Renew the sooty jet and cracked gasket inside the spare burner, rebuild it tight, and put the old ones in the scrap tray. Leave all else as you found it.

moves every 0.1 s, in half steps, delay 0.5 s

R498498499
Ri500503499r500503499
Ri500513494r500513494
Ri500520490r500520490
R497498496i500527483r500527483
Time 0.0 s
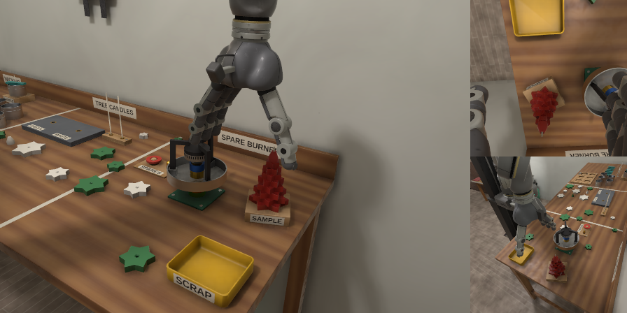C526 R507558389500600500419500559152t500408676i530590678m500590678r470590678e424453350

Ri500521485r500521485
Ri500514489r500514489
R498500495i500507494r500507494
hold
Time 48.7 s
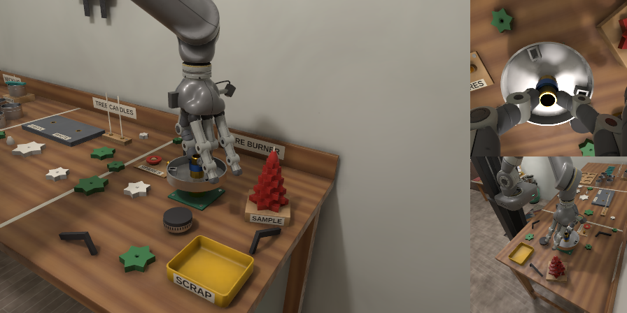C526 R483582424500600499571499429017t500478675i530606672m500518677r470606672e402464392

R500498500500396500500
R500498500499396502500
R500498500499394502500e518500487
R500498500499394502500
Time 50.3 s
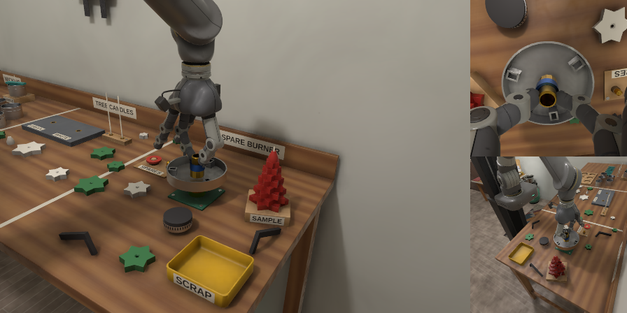C526 R482582424500600500420500560017t500477675i530606672m500518677r470606672e420457370

R501498498501478498500
hold
hold
Rt500520492i500501499m500469486r500501499
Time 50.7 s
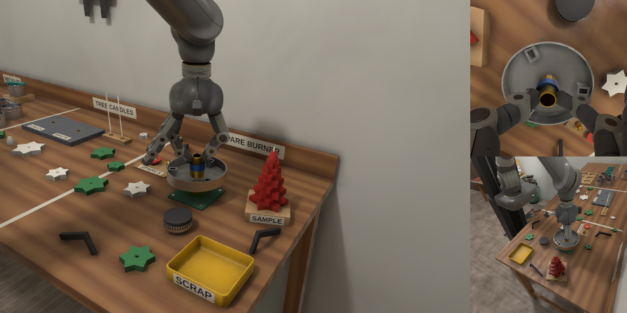C526 R482582424500600500401500484017t500478675i530606672m500518677r470606672e423457366

Rt500502499i500501500m500497499r500501500
Rt500499500m500501500
Rt500497500i500502499m500502500r500502499
Rt500496500m500501499
Rt500496500i500499501m500501499r500499501
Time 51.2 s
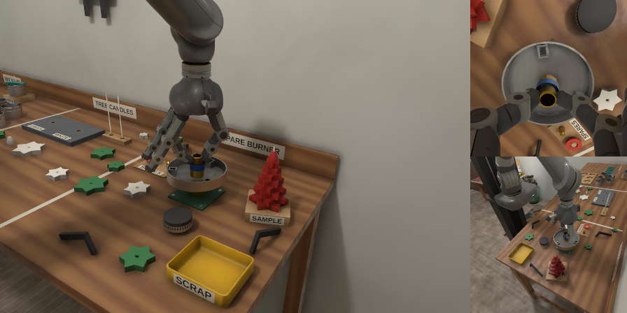C526 R482582424500600500406500465017t500478675i530606672m500518677r470606672e424457365

Rt500499500i500499500r500499500
hold
R497500498500522500500
R497500498500564500500
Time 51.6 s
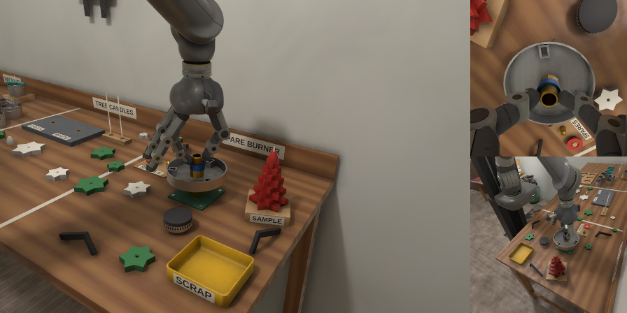C526 R483581424500600500406501465023t500476675i530607671m500522678r470607671e424457365

R497500501500594500500
R497500501500602500500t500499500i500511493m500503500r500511493
R497500501500604500500i500518488r500518488
R498500499500604500500t500498501i500516489r500516489
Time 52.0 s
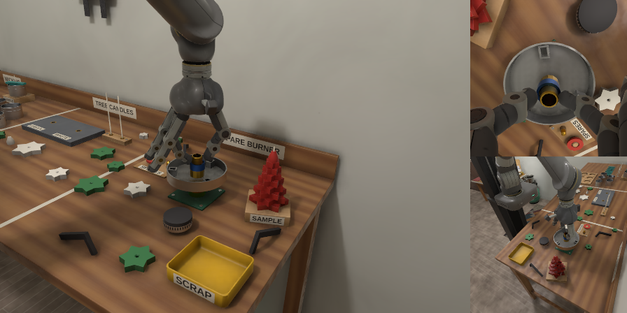C526 R483581424500600500405501468026t500473675i530601674m500523678r470601674e424457365

R500500500500604500500i500516488r500516488
R500500500500602500500
R498500499500602500500i500507494r500507494
R498500499500604500500i500504496r500504496
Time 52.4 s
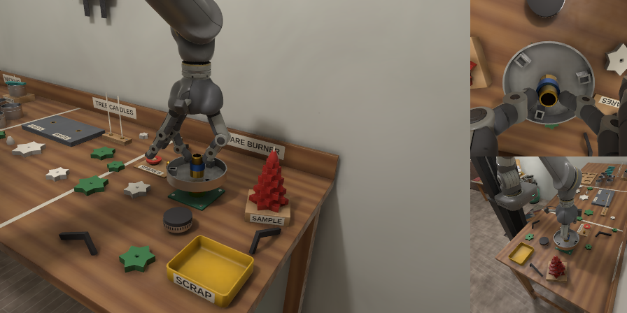C526 R483581424500600500407500537027t500473675i530604673m500524677r470604673e421457368

R501500498500604500500
R501500498500602500500e483506527
R499500497501604498500
R498500499501604498500
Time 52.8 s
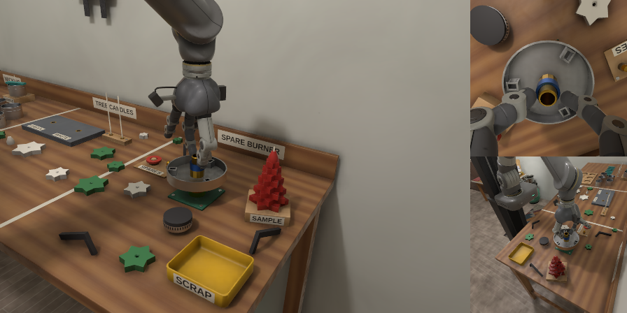C526 R483581424500600500462500593031t500472676i530621660m500526678r470621660e418457372

R499500497500606500500
R499500497502608501500
R498500499500608500500
R497500498500608500500
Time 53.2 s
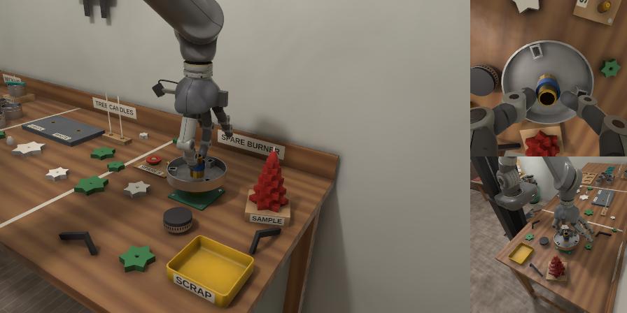C526 R483581424500600500541500591031t500472676i530624657m500526678r470624657e415458376

R498500499500608500500
R499500497500608500500e475516537
R497500496500610500500
R497500498500608500500
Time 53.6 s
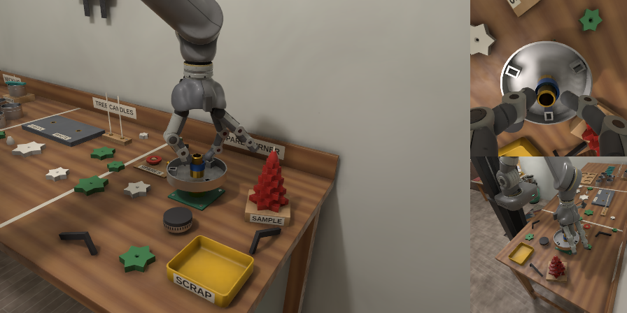C526 R483581424500600500595500531031t500472676i530624657m500526678r470624657e411459381

R497500498500608500500
R497502498500608500500
R497502498498608499500
R498500499498608499500
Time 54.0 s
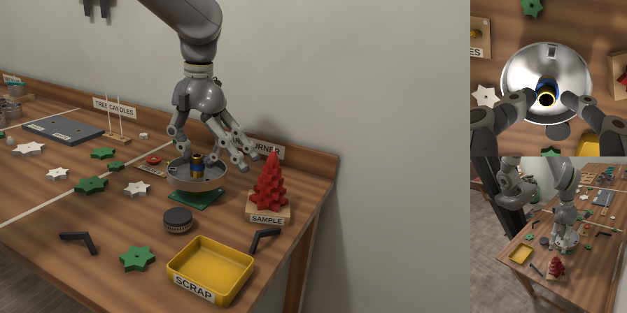C526 R483581424500600500586500449031t500472676i530624657m500526678r470624657e406462387

R498500499500608500500
R497502498500608500500e471546552
R497502498500608500500
R497500501500606500500
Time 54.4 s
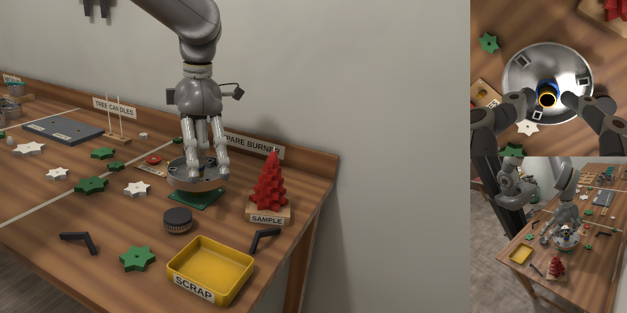C526 R483581423500600500519500402031t500472676i530624657m500526678r470624657e400466395

R497500501500606500500
R498502499500608500500
R498502499500606500500
R498500499500570500500
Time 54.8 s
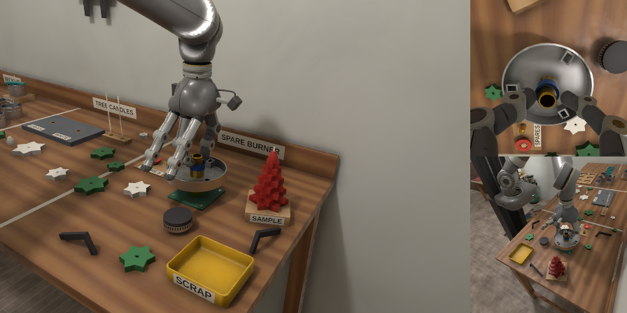C526 R483581423500600500438500421031t500472676i530624657m500526678r470624657e393473405

R498500499500524500500
hold
hold
R499500497500500500500t500503500m500499501
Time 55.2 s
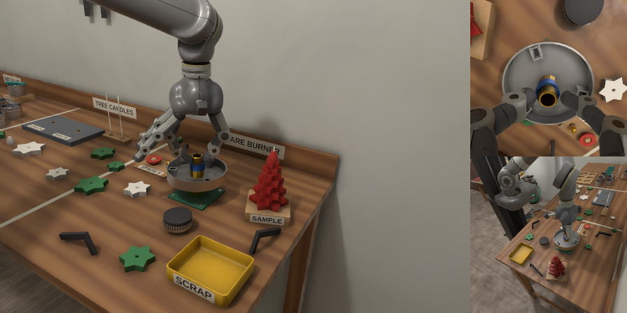C526 R482581424500600500400500493031t500472676i530624657m500526678r470624657e387485415

Rt500506500m500491501
Rm500491500
Rt500505500m500494500
Rt500504499m500494498
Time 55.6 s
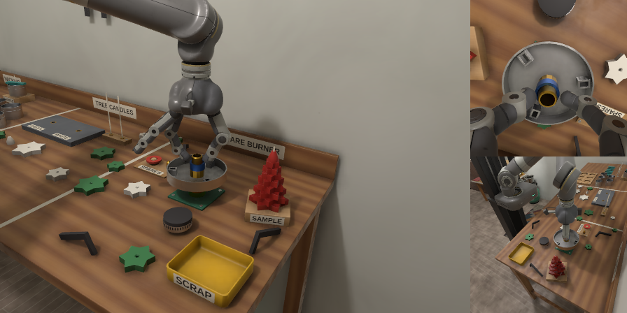C526 R482581424500600500401500514031t500472676i530624657m500526678r470624657e385491419

Rt500516494i500495504m500476490r500495504
R498500499500498500500t500526488i500493506m500460479r500493506
R498500499500484500500t500528486i500492506m500458476r500492506
R498500499500462500500t500528487i500492506m500459477r500492506
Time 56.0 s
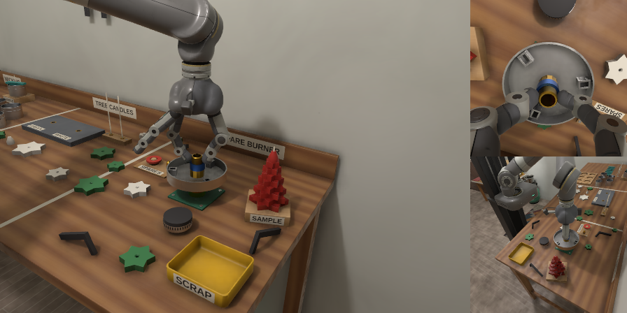C526 R483581424500600500401500515021t500476676i530624657m500521679r470624657e386491419

R498500499500434500500t500527488i500492506m500461479r500492506
R499500497501408498500i500492505r500492505
R499500497501396498500i500492505r500492505
R499500497501396498500t500526488i500492505r500492505
R499500497499394497500i500492505m500462479r500492505
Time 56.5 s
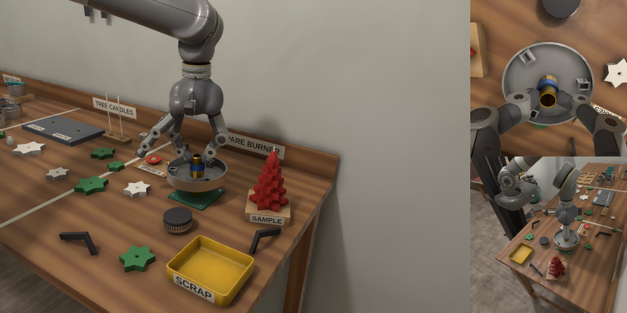C526 R482581424500600500400500505017t500478675i530617663m500518678r470617663e386490418

R499500497501394498500i500492504r500492504
R501500498500396500500i500491504r500491504
R501500498500396500500
R501498498501394498500t500527488i500496502m500461479r500496502
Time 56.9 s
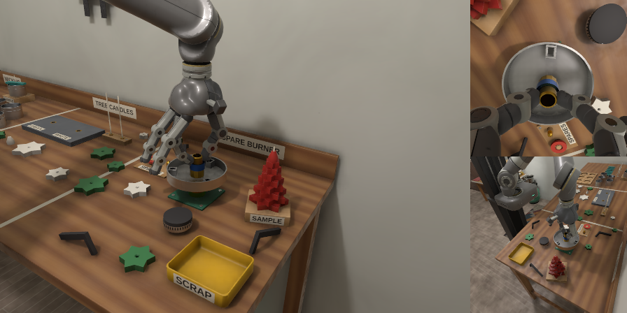C526 R483581424500600500421500439017t500478676i530607669m500518678r470607669e390480411

R501498498503394499500
R501500498502396501500
R501500498500394500500
R501498498500394500500
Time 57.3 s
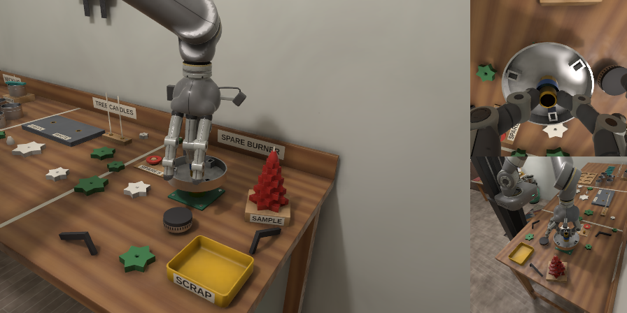C526 R483581424500600499491499400017t500478676i530597675m500518677r470597675e396470401

R501498498500396500500
R500498500502396501500
R500498500502394501500
R500498500500394500500
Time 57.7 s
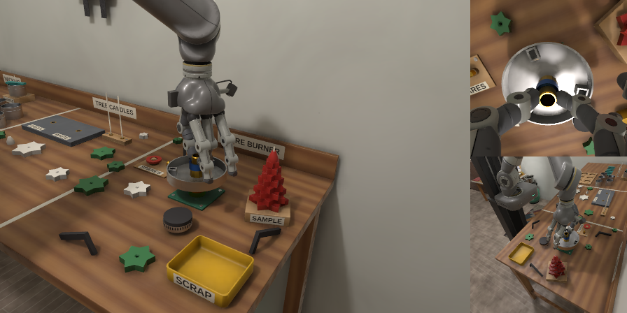C526 R483581424500600500567500426017t500477676i530595676m500518677r470595676e402464392

R500498500500394500500
R500498500500394500500t500527488m500462480
R500498500500394500500
R500498500500396500500
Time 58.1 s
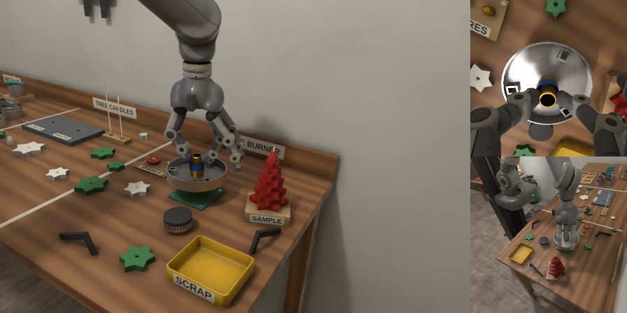C526 R483581424500600500600500498017t500477676i530595676m500518678r470595676e408460384

R500498500500396500500e517500489
R500498500500394500500
R500498500500394500500
R500498500500396500500
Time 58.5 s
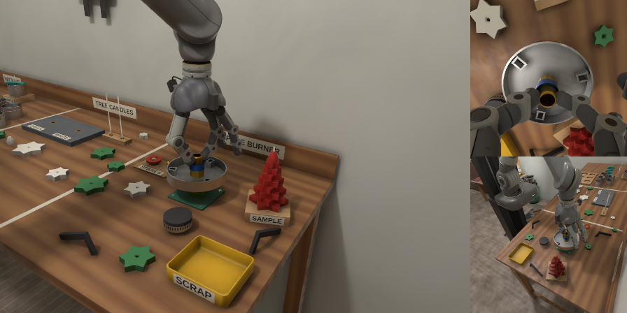C526 R483581424501600500569500573017t500477676i530595676m500518678r470595676e412458379

R498498499500396500500
R498498499498394499500
R498498499498394499500
R499498497500396500500t500526488m500463481
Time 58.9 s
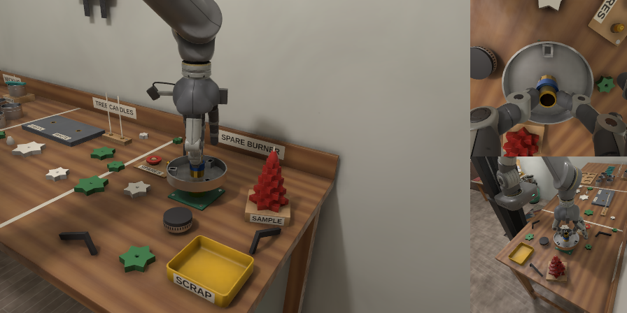C526 R483581424500600500493500600017t500477676i530595676m500518678r470595676e416457374

R499498497500398500500
R499498497500400500500
R499500497500400500500
R499500497498426499500
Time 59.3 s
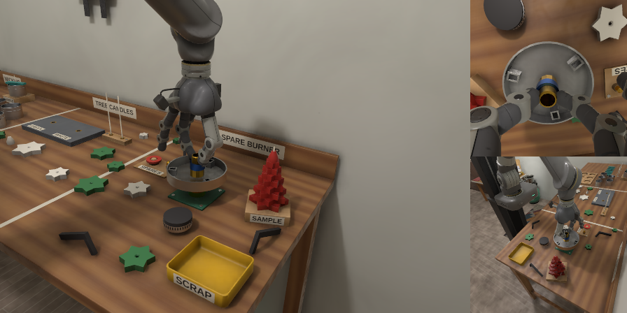C526 R482581424501600500422500563017t500478676i530595676m500518678r470595676e419457370

R498498499498470499500e502504505
hold
hold
Rt500525489m500465482
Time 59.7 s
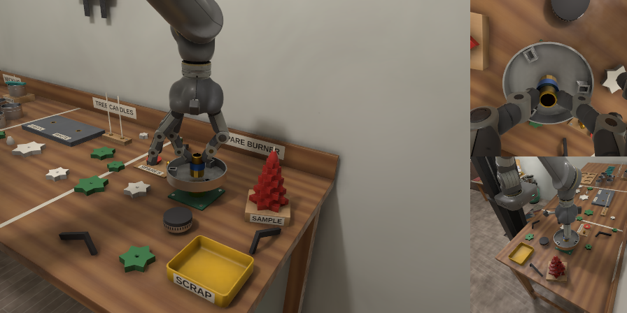C526 R482581424500600500401500489017t500478676i530595676m500518678r470595676e423457366

Rt500512495m500482493
Rt500499500m500499500
Rt500498500m500501500
Rt500497500m500502500
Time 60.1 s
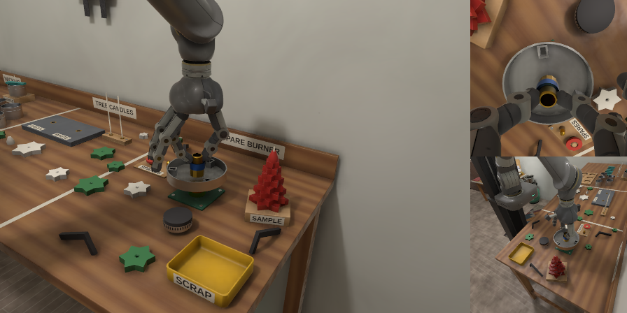C526 R482581424500600500406500466017t500478676i530595676m500518678r470595676e424457365

Rt500497500m500503500
Rt500495500i500510495m500505500r500510495
Rt500497500i500517491r500520489
Ri500517490r500520488
Ri500516490r500518488
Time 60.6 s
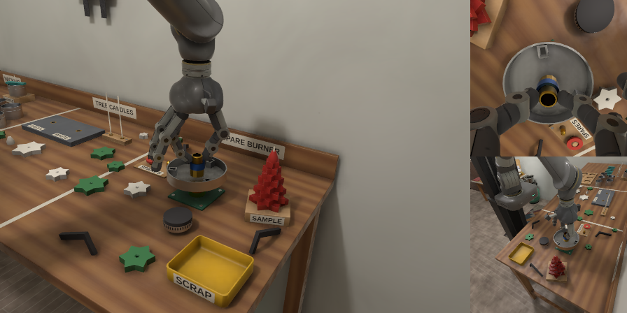C526 R482581424500600500406500466023t500475676i530595676m500521679r470595676e424457365

Ri500512491r500511491
R498500499500528500500i500510492r500508494
R498500499500570500500i500506495
R497500501501596498500i500504497r500502498
R500500500501604498500i500502498
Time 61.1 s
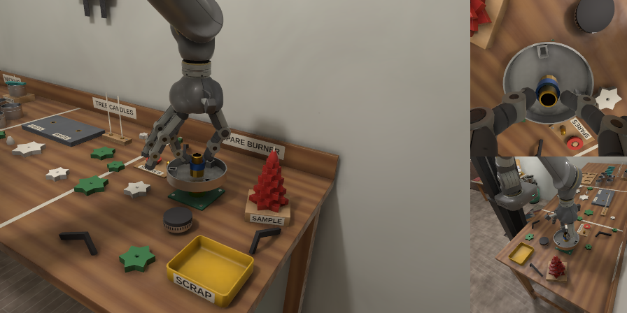C526 R482581424500600500406500466031t500471676i530609668m500526679r470611667e424457365

R498500499502604501500r500501499
R498502499502604501500r500503497
R500500500500604500500r500503497
R500500500500602500500r500505496
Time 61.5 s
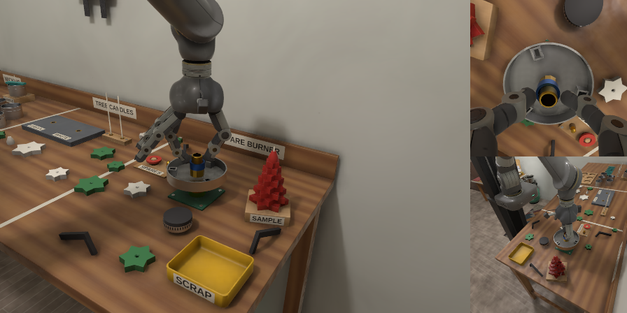C526 R482581424500600500400500492031t500471676i530622659m500526679r470624657e423457366

R498500499500602500500
R498500499500604500500r500505496e484506528
R498500499500604500500
R500500500500602500500
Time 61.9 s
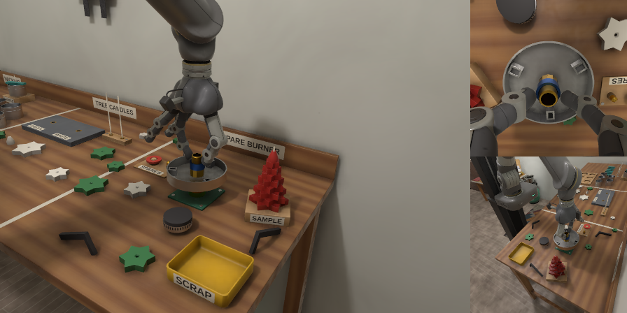C526 R483581424500600500425500566031t500471676i530624657m500526679r470621660e420457369

R501500498500602500500
R499500497500606500500
R498500499500608500500
R499500497501608498500
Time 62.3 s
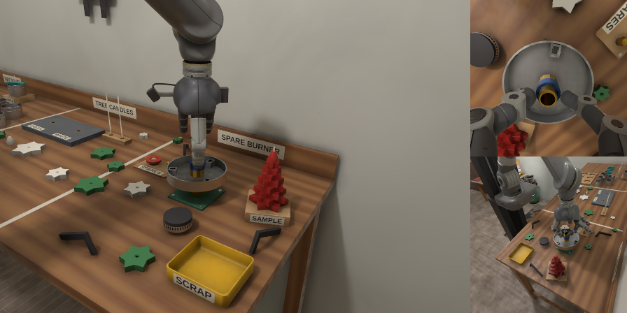C526 R483581424500600500496500600031t500471676i530624657m500526679r470623658e416458374

R499500497501608498500
R497500496500608500500e479512534
R497500498500608500500
R498500499500608500500
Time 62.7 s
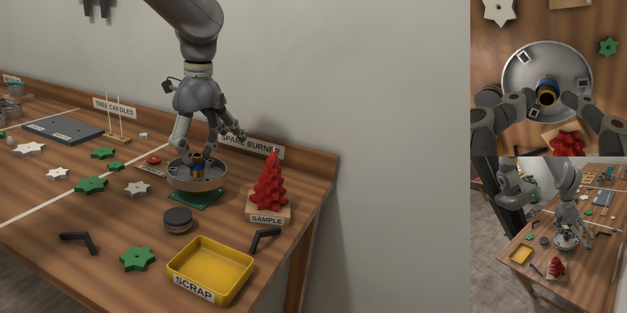C526 R483581424500600500570500572031t500471676i530624657m500526679r470625657e413459378

R497500496500608500500
R497500496500608500500
R497500498500608500500
R496500500500608500500e471528544
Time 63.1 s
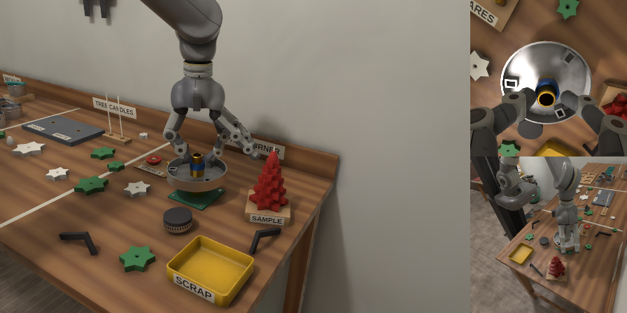C526 R483581424500600500600500495031t500471676i530624657m500526679r470625657e408460384

R498502499500608500500
R498502499500608500500
R498500499500608500500
R496500500498608499500
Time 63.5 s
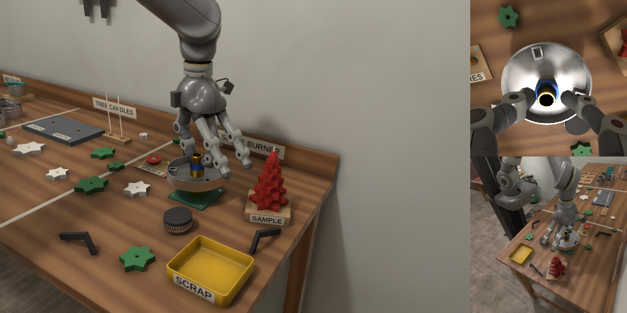C526 R483581423500600500562500422031t500471676i530624657m500526679r470625657e403463391

R496502500498608499500
R497502501500608500500
R498500499500608500500
R498500499500606500500
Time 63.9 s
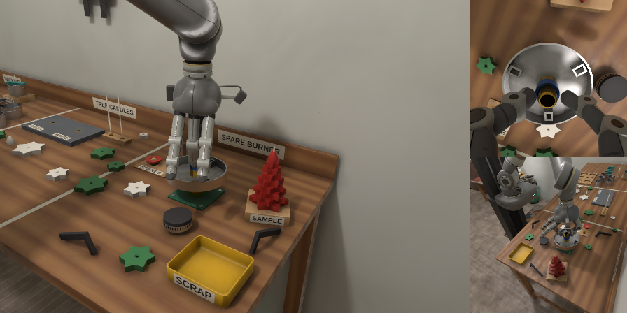C526 R483581424500600500483500402031t500471676i530624657m500526679r470625657e397469400

R497502501500598500500
R498502499500562500500
hold
hold
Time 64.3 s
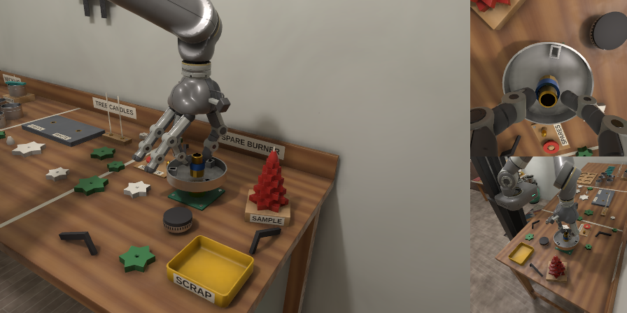C526 R483581424500600500415500448031t500471676i530624657m500526679r470625657e390479410

hold
Rt500504500m500495500
Rt500505500m500494500
Rt500505500m500494500
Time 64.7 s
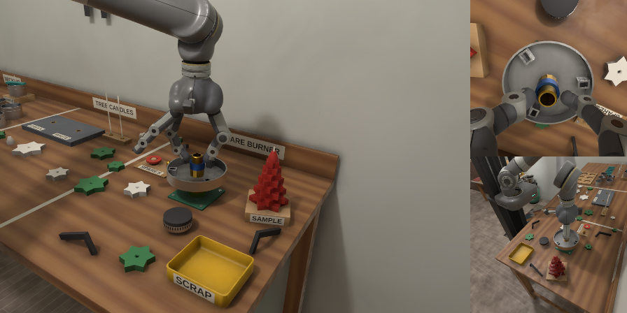C526 R482581424500600500401500514031t500471676i530624657m500526679r470625657e386490418

Rt500505500m500494499
Rt500501500m500497499
Rt500514495i500497503m500478491r500497503
Rt500526488i500495505m500460479r500493506
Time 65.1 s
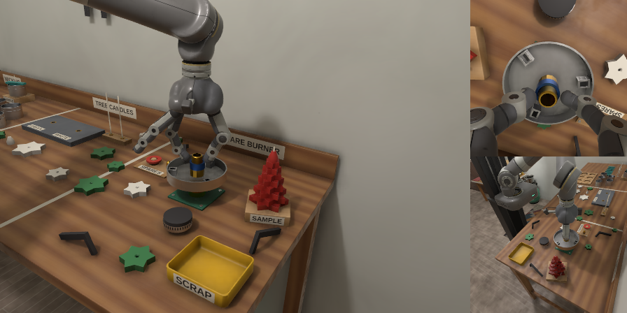C526 R482581424500600500401500514030t500472676i530624657m500525679r470625657e386490418

Rt500532483i500493506m500453470r500493506
R498500499500498500500t500531485i500492506m500456473r500492506
R499500497500480500500i500492506m500456474r500492506
R499500497501458498500i500492506r500492506
R499498497501430498500i500492505r500492505
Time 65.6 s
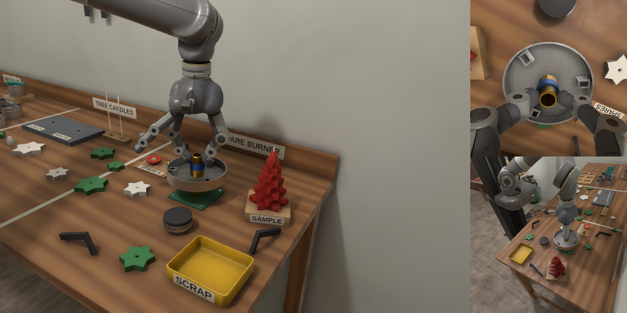C526 R482581424500600500401500514020t500476676i530624657m500519678r470625657e386490418

R499500497501406498500i500492505m500457475r500492505
R499500497501396498500t500530486i500492505r500492505
R499498497501394498500i500492505r500492505
R499498497501394498500i500492504r500494503
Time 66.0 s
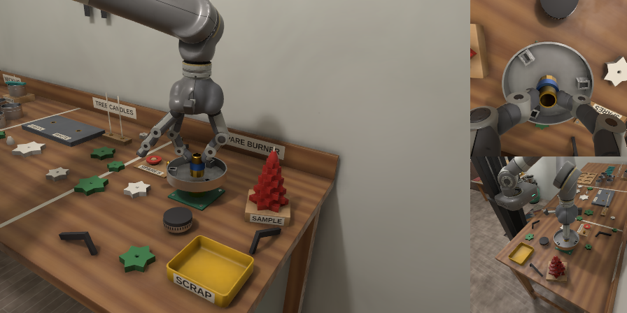C526 R482581424499600500400499507017t500478675i530615665m500518677r470615665e387489418

R501498498501394498500
R501498498501394498500i500496502
R501498498501394498500i500496501r500497501
R501498498501396498500i500497501r500496501
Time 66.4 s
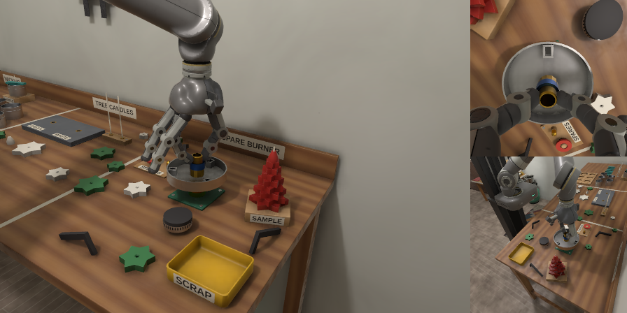C526 R482581424500600500417500444017t500478675i530605671m500518677r470605671e390478410

R501498498500396500500
R503498499502394501500
R503498499502394501500
R501498498500396500500
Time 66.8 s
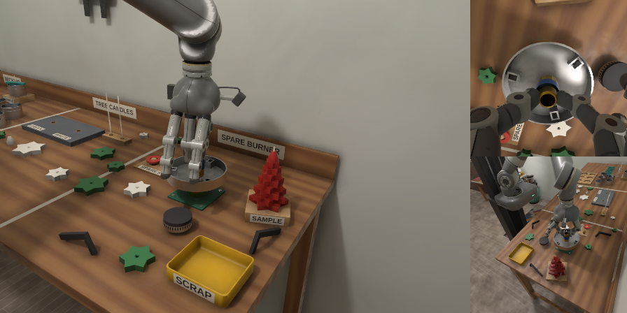C526 R483581424500600500485500401017t500478675i530597675m500518677r470599675e396469400

R500498500500396500500
R502498501502394501500m500458476r500499501
R500498500502394501500
R500498500500396500500
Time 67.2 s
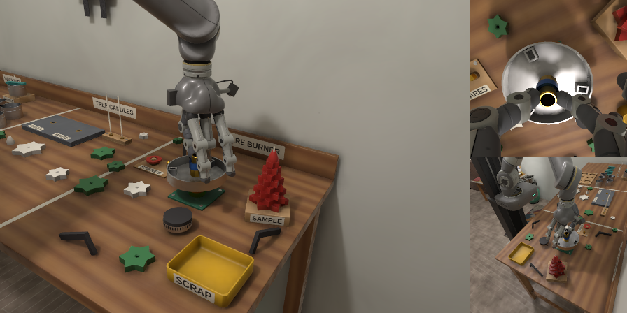C526 R483581424500600499563500422017t500478675i530594676m500518677r470595676e403463391

R500498500500396500500
R500498500500394500500
R500498500499394502500
R500498500499396502500e519500490
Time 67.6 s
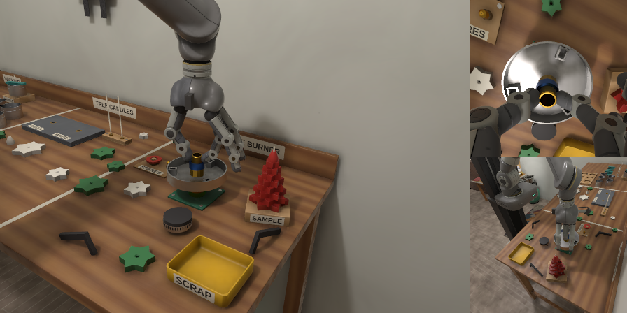C526 R483581424500600500600500493017t500477675i530595676m500518677r470595676e408460384

R500498500500396500500
R498498499500394500500
R498498499499394502500
R498498499499396502500
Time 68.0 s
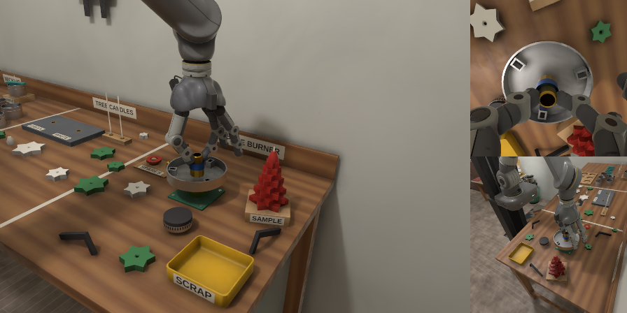C526 R483581424501600500573499568017t500477675i530595676m500518677r470594676e412458378

R498498499500396500500
R498498499500396500500
R499498497500394500500
R499498497498396499500
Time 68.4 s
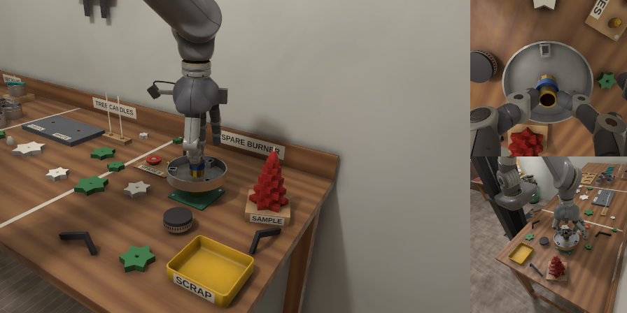C526 R483581424501600500499500600017t500477675i530595676m500518677r470594677e416457374

R499498497498398499500t500529486m500458477
R499498497500400500500
R499498497500404500500e511504492
R499498497500436500500t500528486m500459477
